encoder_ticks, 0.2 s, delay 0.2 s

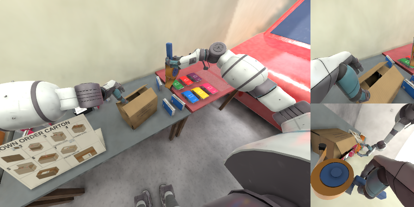R joints 42 60 -27 101 132 -53 -151, 706 -269 419, 83 53 -20, -55 84 -6, 16, tips 21 40 153, 29 76 154, 6 77 154. L joints 94 53 -102 132 29 -63 114, 584 60 300, 14 -41 -90, -98 -17 -8, 69, tips 21 -13 153, 30 -103 154, 6 -103 154. Torso joints 555. Base. Head -14 52. Camera 119 -19 769, 60 -15 -78, -25 -97 0
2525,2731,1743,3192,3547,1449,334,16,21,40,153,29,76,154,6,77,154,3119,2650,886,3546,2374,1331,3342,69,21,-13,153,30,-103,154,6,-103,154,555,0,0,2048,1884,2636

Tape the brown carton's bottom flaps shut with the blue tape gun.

2531,2665,1721,3216,3487,1561,341,1,20,66,143,29,57,147,6,69,151,3112,2645,883,3544,2363,1330,3347,69,21,-13,153,30,-103,154,6,-103,155,556,0,0,2048,1883,2636
